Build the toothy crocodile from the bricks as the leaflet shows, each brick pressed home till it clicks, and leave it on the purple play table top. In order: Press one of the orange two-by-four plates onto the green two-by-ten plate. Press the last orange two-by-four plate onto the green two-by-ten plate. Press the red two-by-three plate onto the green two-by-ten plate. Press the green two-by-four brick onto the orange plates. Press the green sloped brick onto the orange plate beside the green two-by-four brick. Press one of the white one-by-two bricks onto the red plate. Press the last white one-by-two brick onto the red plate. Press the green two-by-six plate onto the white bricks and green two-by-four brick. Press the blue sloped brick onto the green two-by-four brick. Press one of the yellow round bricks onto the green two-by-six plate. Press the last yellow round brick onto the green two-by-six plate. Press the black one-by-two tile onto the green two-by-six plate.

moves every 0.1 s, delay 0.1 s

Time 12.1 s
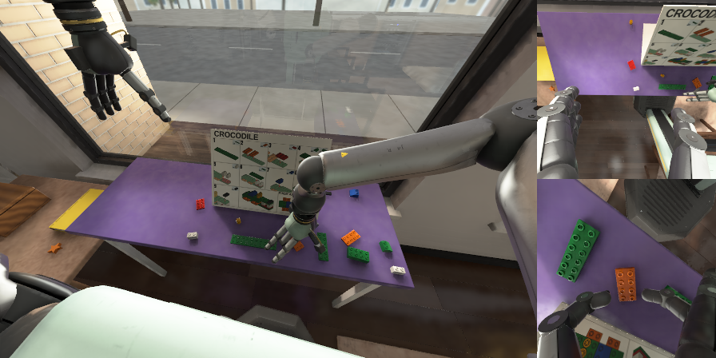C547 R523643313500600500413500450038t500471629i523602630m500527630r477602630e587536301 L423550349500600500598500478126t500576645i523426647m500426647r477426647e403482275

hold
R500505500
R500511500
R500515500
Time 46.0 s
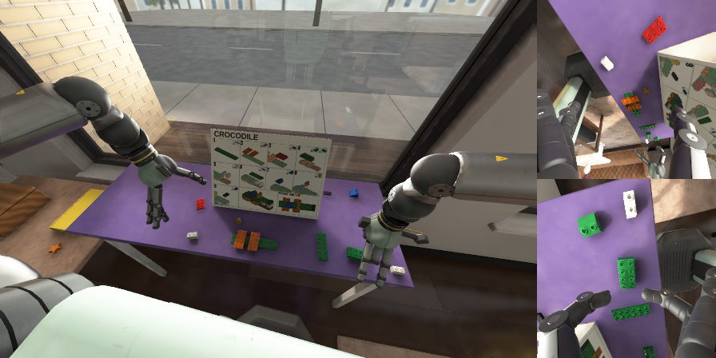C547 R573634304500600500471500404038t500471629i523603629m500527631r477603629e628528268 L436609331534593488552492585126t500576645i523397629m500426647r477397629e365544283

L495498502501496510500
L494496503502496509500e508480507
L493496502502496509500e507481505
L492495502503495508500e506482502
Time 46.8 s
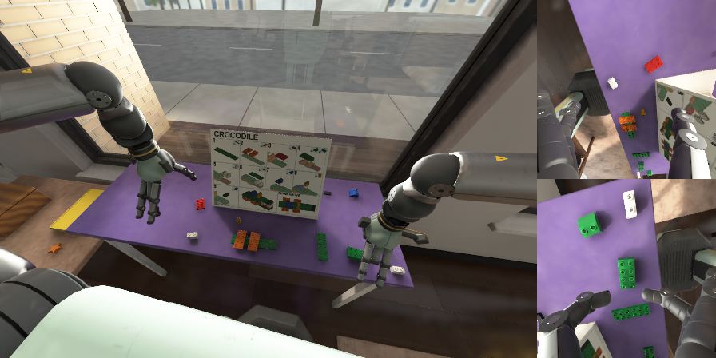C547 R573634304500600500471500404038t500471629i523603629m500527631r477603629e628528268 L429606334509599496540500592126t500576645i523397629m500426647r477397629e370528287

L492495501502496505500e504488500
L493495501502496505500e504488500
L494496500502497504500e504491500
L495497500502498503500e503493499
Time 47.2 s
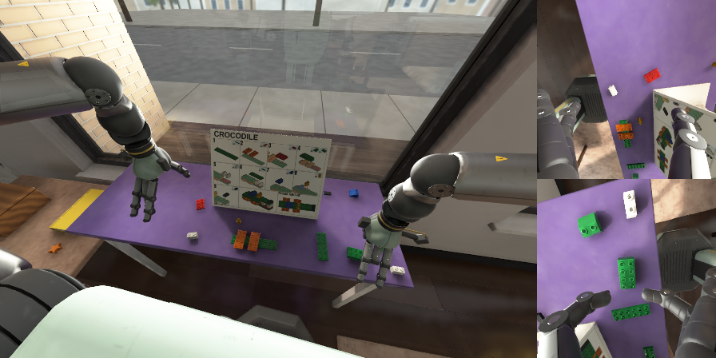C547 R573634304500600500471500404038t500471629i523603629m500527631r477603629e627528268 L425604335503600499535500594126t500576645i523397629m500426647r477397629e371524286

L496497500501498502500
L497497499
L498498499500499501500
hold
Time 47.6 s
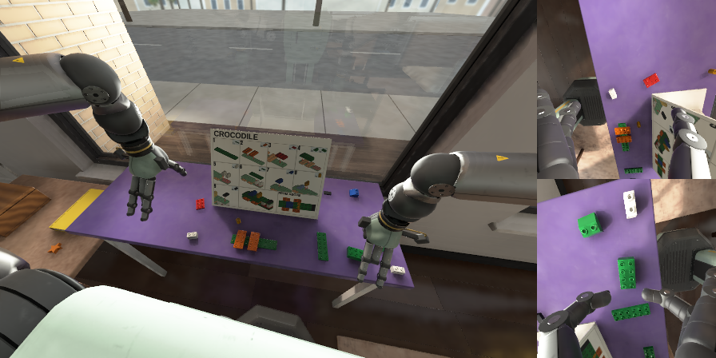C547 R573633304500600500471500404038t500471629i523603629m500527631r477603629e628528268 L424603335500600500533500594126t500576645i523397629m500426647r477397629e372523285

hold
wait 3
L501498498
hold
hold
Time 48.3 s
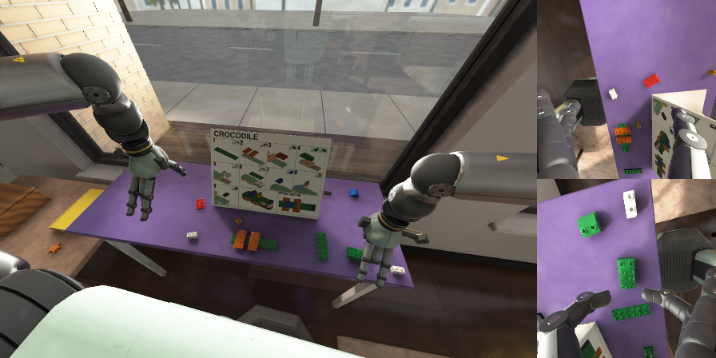C547 R573633304500600500471500404038t500471629i523603629m500527631r477603629e628528268 L424603335500600499533500595126t500576645i523397629m500426647r477397629e372522285

L501505502t500499500m500501500
L502513507t500496500m500504500
L503521512500502500500t500493500m500508500
L504526516501504500500t500490500m500510500
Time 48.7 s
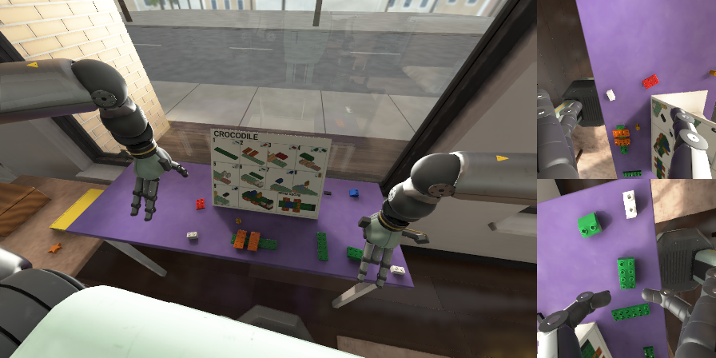C547 R573633304500600500471500404038t500471629i523603629m500527631r477603629e628528268 L425609338500600499534501594124t500572645i523397629m500430647r477397629e373523289

L505533520501507500500t500489500m500510500e512508523
L506539523501511500500t500491500m500510500e512517527
L507543525501513500500t500492500m500511500e513523529
L507543525501513500500t500494500m500511500e514525528
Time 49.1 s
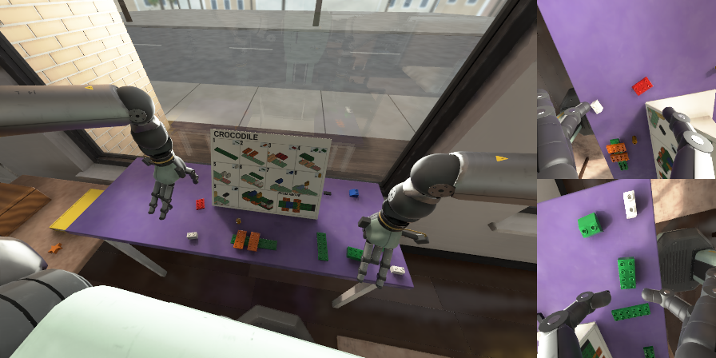C547 R573634304500600500471500404038t500471629i523603629m500527631r477603629e627528268 L427626348500600500547501588100t500561646i523397629m500443647r477397629e379529300

L506538522501510500500t500494500m500511500e514523524
L505532518501507500500t500494499m500511497e512521519
L503523513t500493499m500511493e508518513
L502517508t500492499m500511489
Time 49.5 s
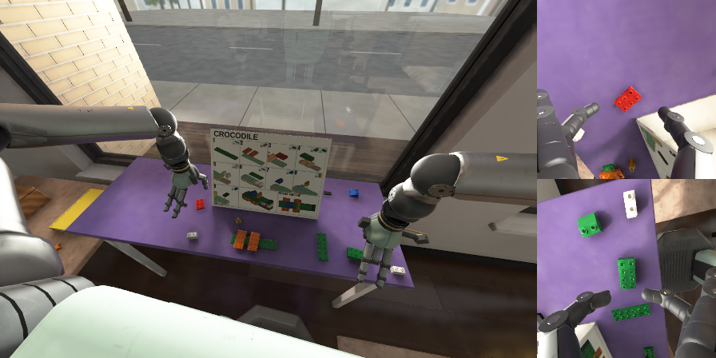C547 R573633304500600500471500404038t500471629i523603629m500527631r477603629e627528267 L429640356499600500556501583079t500554645i523397629m500457644r477397629e384538308

L501509503t500491499m500511486
Lt500491496m500510490
Lt500491493m500509494
Lt500491490m500504498
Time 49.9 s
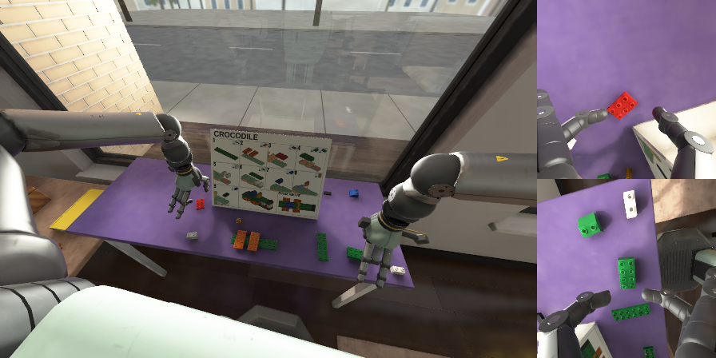C547 R573633304500600500471500404038t500471629i523603629m500527631r477603629e627528268 L429643358499600500556500583056t500544642i523397629m500470631r477397629e384539309

Lt500490488m500504500
Lt500490490m500502500
Lt500491493
Lt500498502m500503499
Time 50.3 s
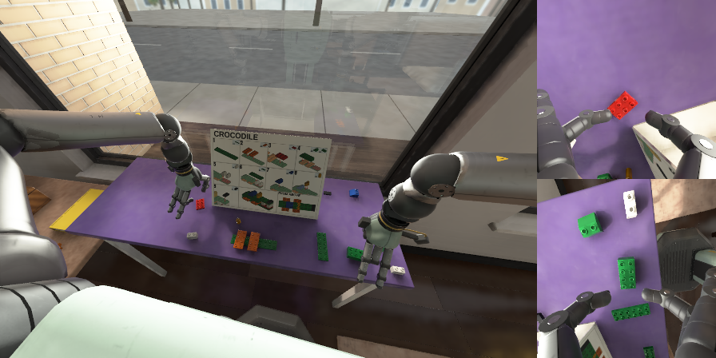C547 R573634304500600500471500404038t500471629i523603629m500527631r477603629e627528268 L429643358499600500556500583040t500531629i523397629m500474631r477397629e384539309

Lt500502504i500503503m500507498r500503503
Lt500504500i500500499m500503500r500500499
Lt500499498i500500499m500504501r500500499
Lt500497497i500498498m500504501r500498498
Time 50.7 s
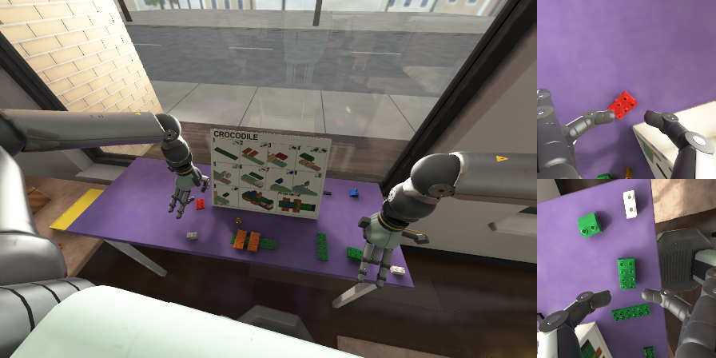C547 R573634304500600500471500404038t500471629i523603629m500527631r477603629e627528268 L429642358499600500556500583037t500533630i523399630m500478630r477399630e384539309

hold
Lm500505500
Lt500496499m500505500
Lt500493500m500505500
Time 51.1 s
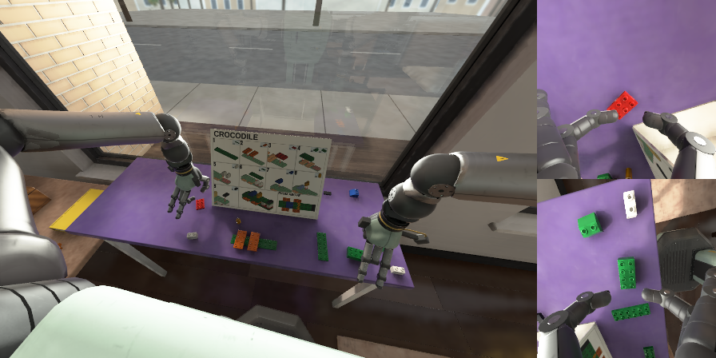C547 R573634304500600500471500404038t500471629i523603629m500527631r477603629e627528268 L429642358499600500556500583028t500530629i523397629m500483631r477397629e384539309

Lm500505500
Lt500494500m500505500
Lt500495500m500504500
Lt500495500
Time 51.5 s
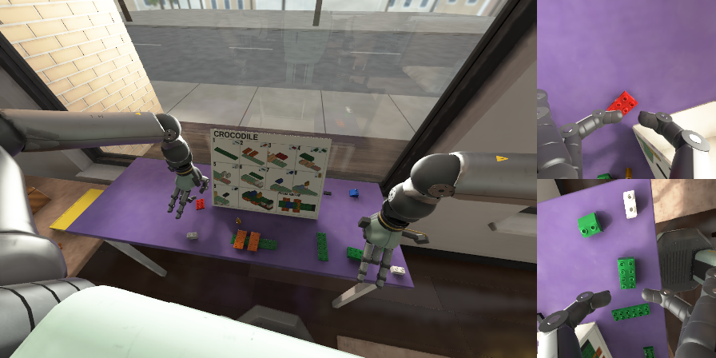C547 R573634304500600500471500404038t500471629i523603629m500527631r477603629e627528268 L429642358499600500556500583016t500523629i523397629m500489631r477397629e384539309

Lt500495499
Lt500494499
Lt500494499
Lt500495500
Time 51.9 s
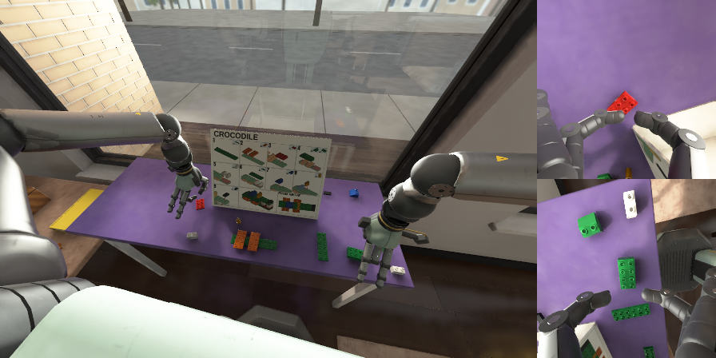C547 R573634304500600500471500404038t500471629i523603629m500527631r477603629e627528268 L429642358499600500556500583010t500518629i523397629m500490630r477397629e384539309

Lt500495500
Lt500498500
Lt500499499i500501501m500504499r500501501
Lt500499500i500500501m500501500r500500501
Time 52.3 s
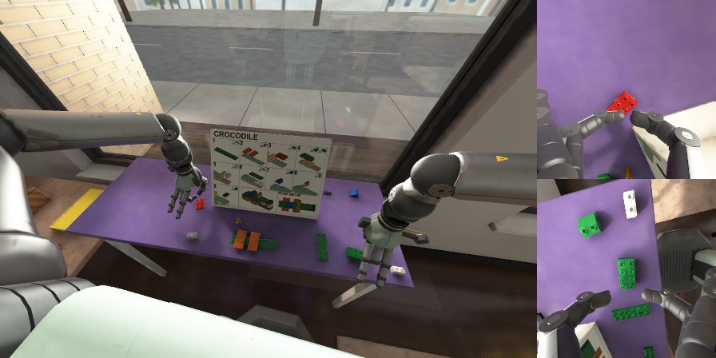C547 R573634304500600500471500404038t500471629i523603629m500527631r477603629e627528268 L429642358499600500556500583006t500514629i523397629m500490630r477397629e384539309

L501501498t500499500
L501505495t500497499i500502502m500503499r500502502
L501508494500500499500t500498500i500501500m500499500r500501500
L500510495i500499499r500499499
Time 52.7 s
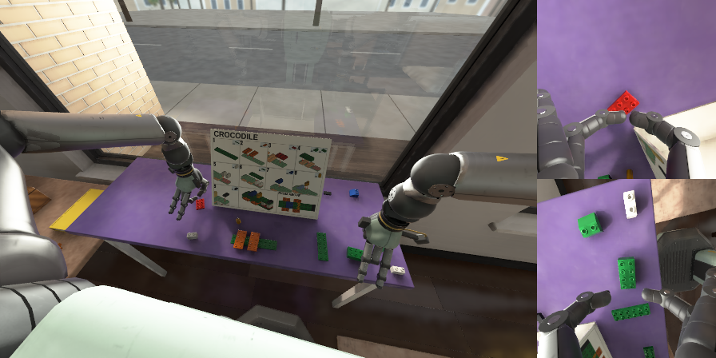C547 R573634304500600500471500404038t500471629i523603629m500527631r477603629e627528268 L429645356500600500556500583001t500512628i523399631m500493630r477399631e384540308

L500510496e499510501
L500509498i500496496r500496496e500512502
L500506499i500497497r500497497e501507502
L500503499e502502502
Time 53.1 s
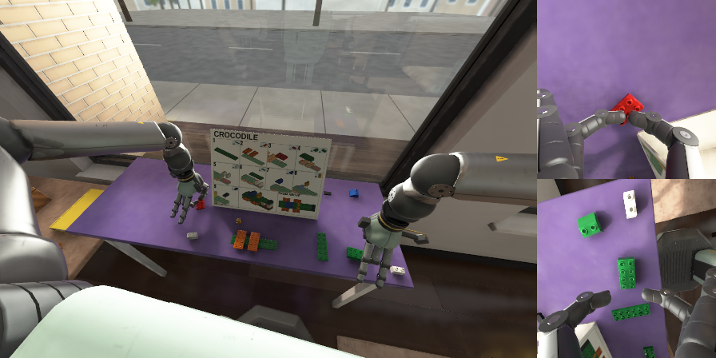C547 R573634304500600500471500404038t500471629i523603629m500527631r477603629e628528268 L429649356500600500556500583003t500511629i523399631m500491630r477399631e383544309

L501500499500500500500i500497497r500497497e502502502
hold
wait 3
L500500499
L500501499
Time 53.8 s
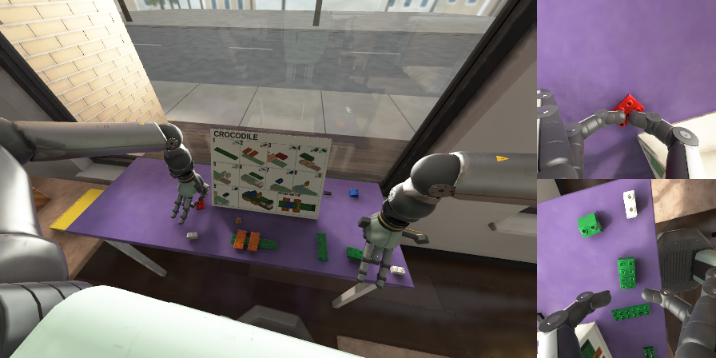C547 R573633304500600500471500404038t500471629i523603629m500527631r477603629e627528268 L430649356500600500556500583003t500511629i523400631m500491630r477400631e383544309

L500501499
L499501496
L496501491
L492502486
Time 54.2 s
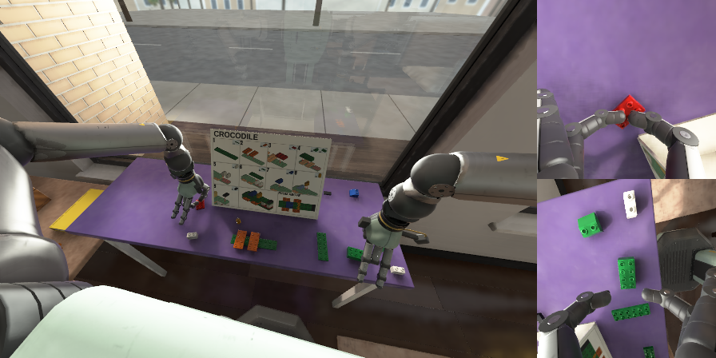C547 R573633304500600500471500404038t500471629i523603629m500527631r477603629e627528267 L429650355500600500556500583003t500511629i523400631m500491630r477400631e382545308

L490502483m500499501
L489502481t500500501
L489501479
L490501480
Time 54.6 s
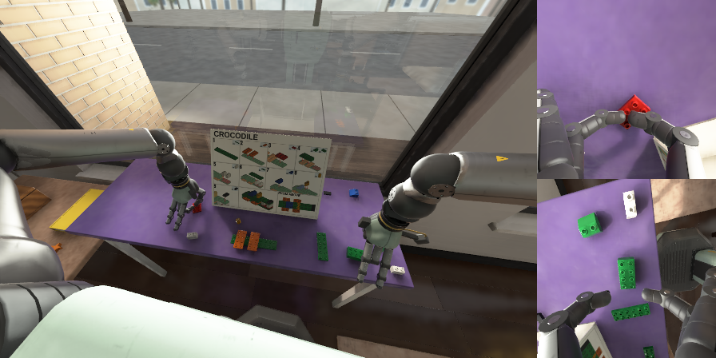C547 R573634304500600500471500404038t500471629i523603629m500527631r477603629e627528268 L425650348501600500556499583002t500511628i523400631m500491630r477400631e376546302

L491502483
L494502488
hold
Lt500500502m500498502
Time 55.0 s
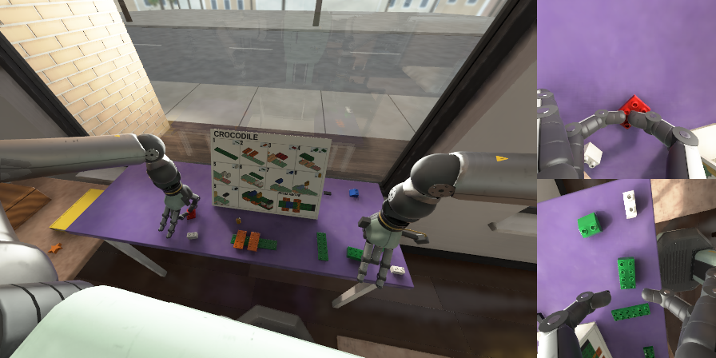C547 R573633304500600500471500404038t500471629i523603629m500527631r477603629e627528268 L422650343501600501556499583002t500511628i523400631m500491630r477400631e373547298

hold
hold
L498499498t500504502m500495502
L498495498t500505502m500494502
L500489499t500505501m500495501
